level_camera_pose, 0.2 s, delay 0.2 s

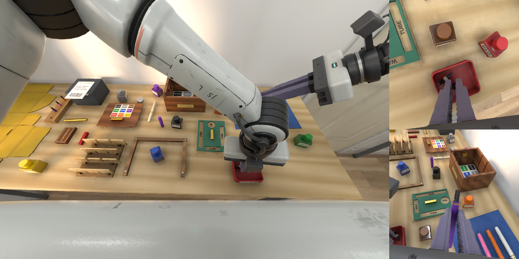R 208 272 300, -64 71 30, 43 0 90, 12. L 166 417 131, 21 98 2, 96 -20 -19, 8. Base. Head 0 56. Camera 454, 0 83 56, 100 0 0
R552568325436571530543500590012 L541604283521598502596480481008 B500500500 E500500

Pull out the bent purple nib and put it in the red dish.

R552568325436571530543500590000 L541604283521598502596480481026 E499500
